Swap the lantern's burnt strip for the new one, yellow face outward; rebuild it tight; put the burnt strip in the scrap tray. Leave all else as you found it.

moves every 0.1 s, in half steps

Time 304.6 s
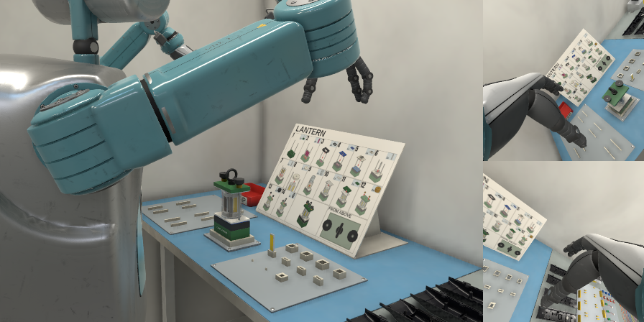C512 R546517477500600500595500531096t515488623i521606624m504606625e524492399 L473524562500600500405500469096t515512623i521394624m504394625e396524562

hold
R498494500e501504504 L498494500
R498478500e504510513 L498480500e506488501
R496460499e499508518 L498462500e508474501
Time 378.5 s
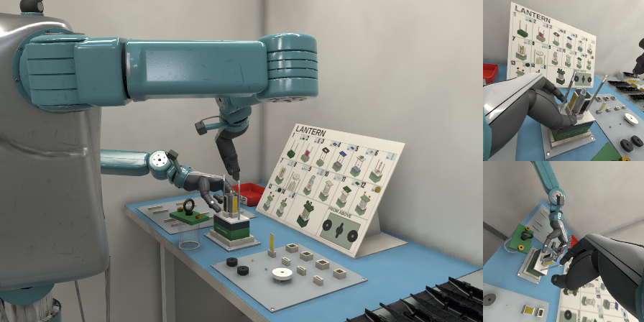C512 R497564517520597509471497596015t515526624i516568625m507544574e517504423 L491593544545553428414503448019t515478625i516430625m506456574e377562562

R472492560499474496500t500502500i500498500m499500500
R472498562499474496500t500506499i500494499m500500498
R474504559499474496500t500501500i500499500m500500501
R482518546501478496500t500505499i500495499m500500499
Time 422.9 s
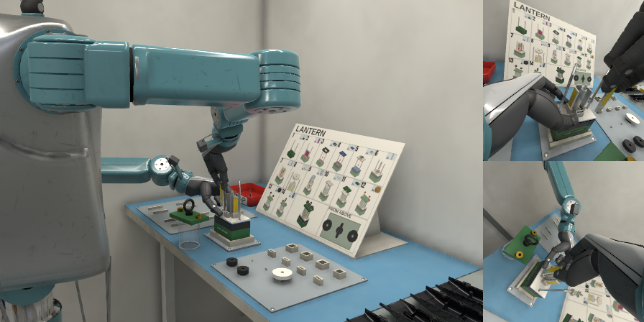C512 R490576532522597513449500586000t515536624i516558625m507545563e513510440 L493596543546552428414505448020t519479624i517433625m506456565e379568556

R520520528
R517520517 Lt497493499i498502500
R511520508 Lt497489498i499505499m500500499
R506514503 Lt497487498i499507499m500500497
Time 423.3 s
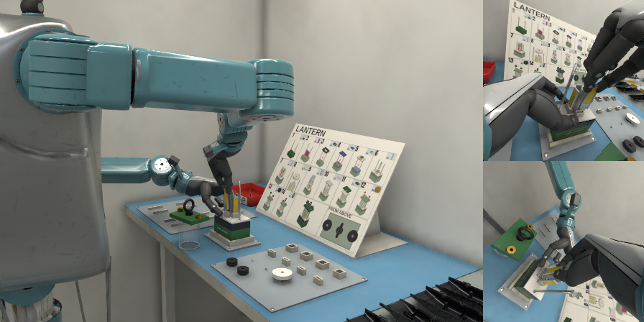C512 R492580536522597514449500586000t515536624i516558625m507545563e512513443 L493596543546552428414505448020t519479624i517433624m506456568e379568556

hold
Lt497488498i499506499m500500497
Lt498490498i499504499m500499498
Lt497492499i498502500
R504502501500500502500 Lt497495499i498500500m500500501
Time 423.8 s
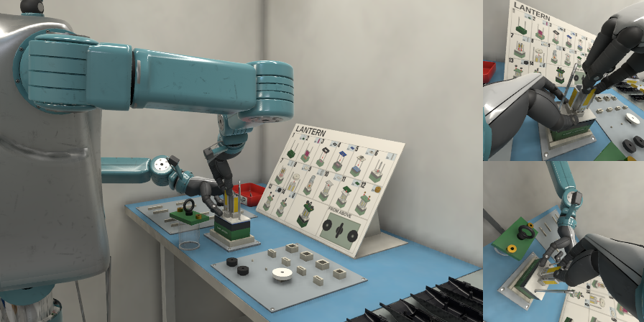C512 R492580536522597514449499586000t515536624i516558625m507545563e511514443 L493596543546552428415505448020t519479624i517433625m506455564e379568556

R506504501501500504500 Lt497496499i498499500m500501502
R506506501503500507500 Li498498500m500501503
R504508503501500504500 Lt497497500m500501504
R502510502 Lt497493499i498501500
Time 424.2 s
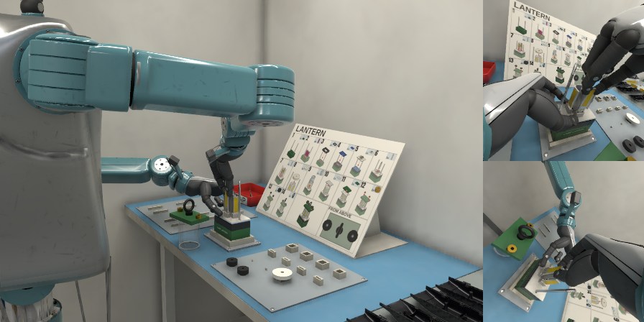C512 R493581536519597515449497586000t515536624i516558625m507545563e512515442 L493596543546552428415505448020t519479624i517433624m506456566e379568556

R502510502 Lt498489498i499505499m501500500
R502512500 Lt497488498i499507499m500500497
R502516498
R502520498 Lm500500497
